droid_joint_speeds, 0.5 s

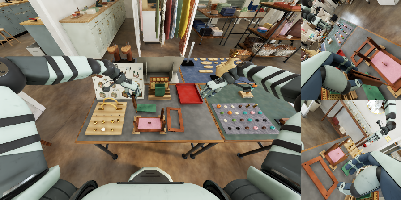R joints 127 43 19 65 -8 -84 -107, 515 -324 248, -3 17 -99, -14 98 17, 30, tips 13 18 104, 20 61 105, 5 61 106, -8 33 55. L joints 134 23 29 91 -2 -48 -84, 514 97 249, 0 0 -100, 0 100 0, 14, tips 12 -26 104, 20 -52 105, 5 -52 105, -8 -36 47. Torso joints 742. Base. Head 0 50. Camera 132 -1 679, 64 0 -77, 0 -100 0

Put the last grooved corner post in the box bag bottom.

[0.00, 0.00, 0.00, 0.00, 0.00, 0.00, 0.00, 0.63, 0.000, 0.000, 0.000, 0.000, 0.000, 0.000, 0.000, 0.000, 0.000, 0.000, 0.000, 0.000, 0.02, 0.00, -0.04, 0.10, 0.00, 0.14, -0.04, 1.00, 0.000, 0.000, 0.000, 0.000, 0.000, 0.000, 0.000, 0.000, 0.000, 0.000, 0.000, 0.000, 0.000, 0.000, 0.000, 0.000, 0.00, 0.00]
